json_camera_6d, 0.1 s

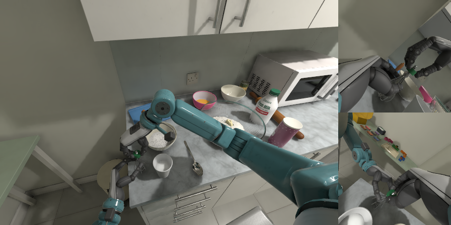R -117 147 478, -1 78 63, -98 13 -17, 18, tips 16 29 124, 21 62 125, 4 63 126. L -123 193 518, 71 -48 51, 71 48 -52, 17, tips 15 -29 124, 22 -59 125, 5 -63 125. Base. Head -22 41. Camera 558, 0 -76 -66
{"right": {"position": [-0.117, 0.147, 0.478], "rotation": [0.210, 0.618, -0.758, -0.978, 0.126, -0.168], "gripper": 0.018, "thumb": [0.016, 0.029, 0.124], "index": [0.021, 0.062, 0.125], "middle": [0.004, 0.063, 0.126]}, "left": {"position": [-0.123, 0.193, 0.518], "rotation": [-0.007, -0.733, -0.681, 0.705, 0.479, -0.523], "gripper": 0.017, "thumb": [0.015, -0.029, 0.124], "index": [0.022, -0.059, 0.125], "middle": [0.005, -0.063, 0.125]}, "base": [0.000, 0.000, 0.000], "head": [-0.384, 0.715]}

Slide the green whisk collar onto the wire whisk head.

{"right": {"position": [-0.117, 0.150, 0.481], "rotation": [0.210, 0.617, -0.758, -0.978, 0.126, -0.168], "gripper": 0.003, "thumb": [0.015, 0.038, 0.122], "index": [0.021, 0.058, 0.124], "middle": [0.004, 0.058, 0.124]}, "left": {"position": [-0.124, 0.193, 0.518], "rotation": [-0.007, -0.733, -0.680, 0.705, 0.479, -0.523], "gripper": 0.002, "thumb": [0.015, -0.053, 0.115], "index": [0.020, -0.045, 0.119], "middle": [0.005, -0.051, 0.119]}, "base": [0.000, 0.000, 0.000], "head": [-0.382, 0.715]}
